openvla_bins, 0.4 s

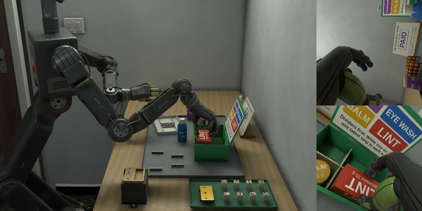R 189 112 1586, -4 93 37, 100 7 -5, 39, tips 15 21 124, 24 74 125, 7 76 125, -10 42 58, -21 41 52. L -6 -39 1833, 70 14 70, -69 35 63, 58, tips 15 -10 124, 24 -83 125, 6 -83 125, -10 -40 66, -21 -39 60. Base. Camera 778, -2 -93 -35

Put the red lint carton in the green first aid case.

128 138 132 128 128 128 61 128 128 128 128 128 128 128 128 128 128 128 128 128 128 128 128 128 128 128 128 128 155 128 128 128 128 128 128 128 128 128 128 128 128 128 128 128 128 128 128
